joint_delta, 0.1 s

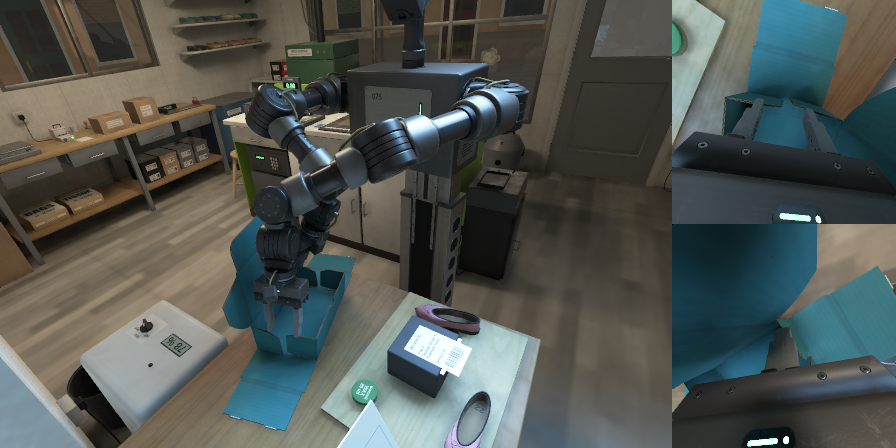R joints 98 -11 -127 96 -75 -1 101, 484 -89 910, 20 -38 -91, -98 -8 -18, 0. L joints 92 -9 -127 50 -61 10 -1, 669 61 910, 22 11 -97, 42 -91 0, 55. Torso joints 791. Base. Camera 959 545 1500, -61 -60 -52, -67 74 -8

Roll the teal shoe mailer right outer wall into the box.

R496500497494503501495500 L481479486452507517486501 B500500500
